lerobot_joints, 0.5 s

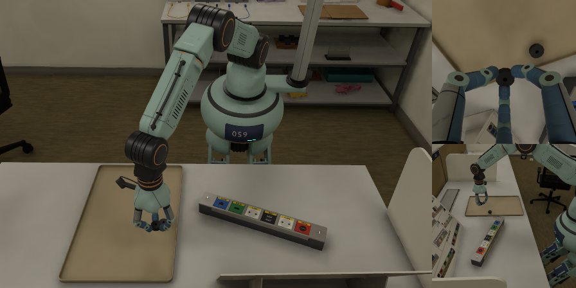R joints 26 47 73 5 52 -155, 535 -272 90, 1 -1 -100, -60 80 -2, 22, tips 0 -17 146, 17 10 146, -17 11 146. Torso joints 244. Base. Camera 1164 -128 855, -79 2 -62, 1 100 2
{"j1.pos": 25.9, "j2.pos": 46.5, "j3.pos": 72.6, "j4.pos": 4.9, "j5.pos": 51.6, "j6.pos": -155.4, "grip.pos": 15, "thumb_x.pos": 0.0, "thumb_y.pos": -16.9, "thumb_z.pos": 146.2, "index_x.pos": 17.3, "index_y.pos": 9.9, "index_z.pos": 146.2, "middle_x.pos": -17.1, "middle_y.pos": 10.7, "middle_z.pos": 146.1, "t1.pos": 244.3, "forward.pos": 0.0, "left.pos": 0.0, "turn_left.pos": 0.0}

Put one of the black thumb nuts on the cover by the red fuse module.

{"j1.pos": 13.4, "j2.pos": 37.7, "j3.pos": 86.7, "j4.pos": 3.1, "j5.pos": 46.1, "j6.pos": -157.1, "grip.pos": 5, "thumb_x.pos": 0.0, "thumb_y.pos": -7.3, "thumb_z.pos": 141.5, "index_x.pos": 5.2, "index_y.pos": 2.5, "index_z.pos": 140.2, "middle_x.pos": -6.0, "middle_y.pos": 3.7, "middle_z.pos": 140.4, "t1.pos": 244.3, "forward.pos": -0.1, "left.pos": -0.2, "turn_left.pos": 0.0}
